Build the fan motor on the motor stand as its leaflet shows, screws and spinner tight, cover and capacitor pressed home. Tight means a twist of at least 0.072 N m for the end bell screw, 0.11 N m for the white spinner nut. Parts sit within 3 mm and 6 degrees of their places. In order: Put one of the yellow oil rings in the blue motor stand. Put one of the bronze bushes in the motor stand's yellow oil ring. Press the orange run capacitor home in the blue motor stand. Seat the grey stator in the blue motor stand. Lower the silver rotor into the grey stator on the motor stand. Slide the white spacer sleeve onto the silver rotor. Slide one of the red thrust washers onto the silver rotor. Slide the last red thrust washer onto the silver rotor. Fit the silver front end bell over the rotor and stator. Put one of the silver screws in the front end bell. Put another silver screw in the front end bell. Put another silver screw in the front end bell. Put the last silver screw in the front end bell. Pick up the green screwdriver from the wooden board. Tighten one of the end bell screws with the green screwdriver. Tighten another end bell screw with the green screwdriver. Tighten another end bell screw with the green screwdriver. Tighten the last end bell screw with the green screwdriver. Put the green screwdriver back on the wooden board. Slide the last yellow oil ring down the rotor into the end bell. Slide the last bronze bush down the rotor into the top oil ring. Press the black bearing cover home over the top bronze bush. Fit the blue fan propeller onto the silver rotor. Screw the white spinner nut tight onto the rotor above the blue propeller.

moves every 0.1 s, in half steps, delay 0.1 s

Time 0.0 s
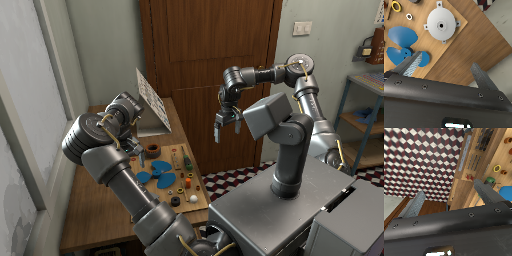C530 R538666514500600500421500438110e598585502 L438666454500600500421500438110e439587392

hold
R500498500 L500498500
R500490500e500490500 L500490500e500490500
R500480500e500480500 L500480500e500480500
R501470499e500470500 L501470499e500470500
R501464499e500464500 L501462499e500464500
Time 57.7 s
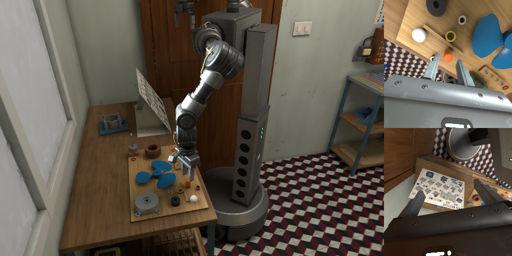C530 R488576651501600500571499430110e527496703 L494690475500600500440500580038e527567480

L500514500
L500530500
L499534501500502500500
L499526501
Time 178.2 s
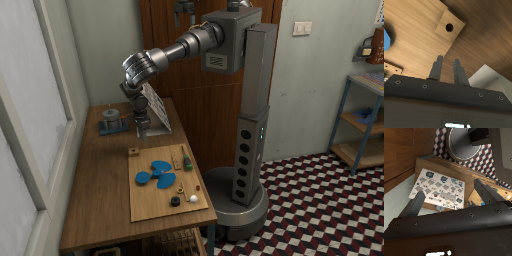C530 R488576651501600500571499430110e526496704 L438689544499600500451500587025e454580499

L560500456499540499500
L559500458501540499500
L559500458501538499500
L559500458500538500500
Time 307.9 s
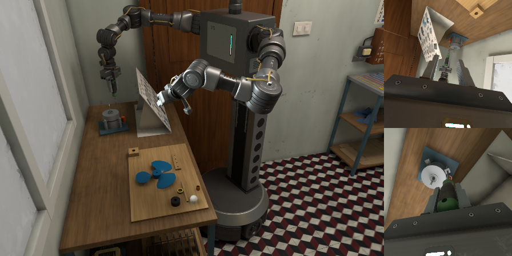C530 R386653618500600501570500572033e414563667 L468626522455562564418500442040e559594468

R499506499500630500500e500500500
R497506500499628501500e500498500
R497506500500628500500e500502503
R497506500499630499500e500500500
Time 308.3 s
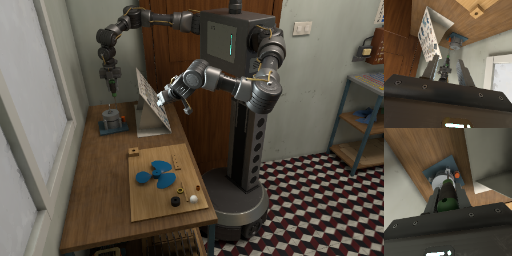C530 R385653618500600500600500490033e414563666 L468626522455562564418500442040e559593468

R497506500500630500500
R499506501500630500500e500502500
R499506501500628500500
R499506501500620500500
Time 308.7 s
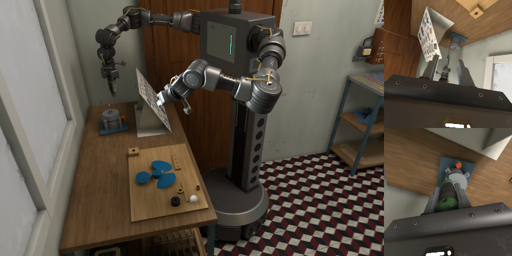C530 R385653618500600500555500416033e414563666 L468626522455562564418500442040e559594468

R499506501500580500500e498514504
hold
hold
R500506500500502500500
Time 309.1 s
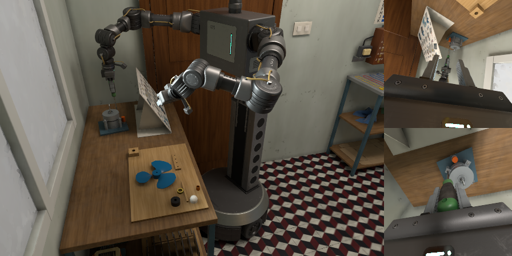C530 R385653618500600500523500403033e414565667 L468626522455562564418500442040e559593468

hold
hold
R500494500499450499500
R500484500499402499500e503474500
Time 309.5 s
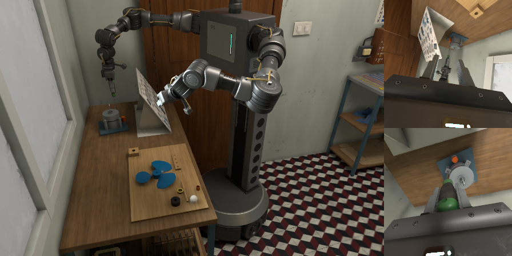C530 R385653618500600500533500405033e414564667 L468626522455562564418500442040e559593468

R501486499500374500500e503470494
R503496497500374500500e503474492
R504502496500372500500
R503502497500372500500
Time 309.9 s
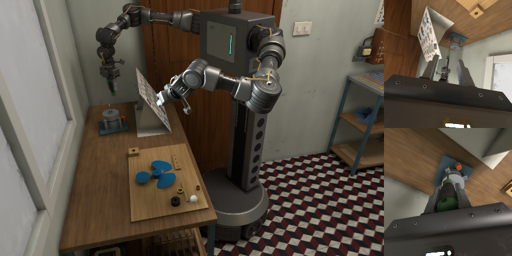C530 R385652617500600500594500465033e415559665 L468626522455562564418500442040e559594468

R503502500500372500500
R503500503500374500500
R503498503500374500500e500500503
R501498501499374501500
